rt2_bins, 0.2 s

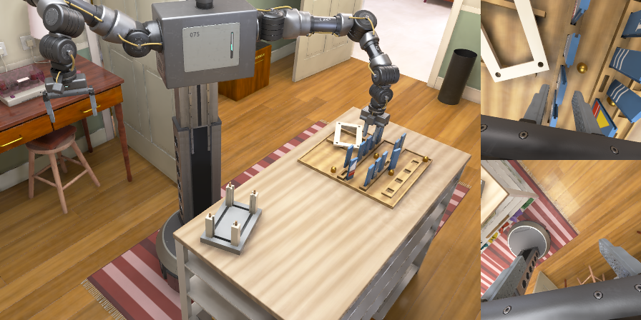R 344 -506 445, 0 0 -100, 0 -100 0, 110. L 332 647 118, 0 0 -100, 88 48 0, 36. Base. Camera 1561 -447 1141, -74 30 -61, 35 94 3

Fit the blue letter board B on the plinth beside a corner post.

0 128 128 128 128 128 128 0 128 128 116 128 128 128 172 128 128 128
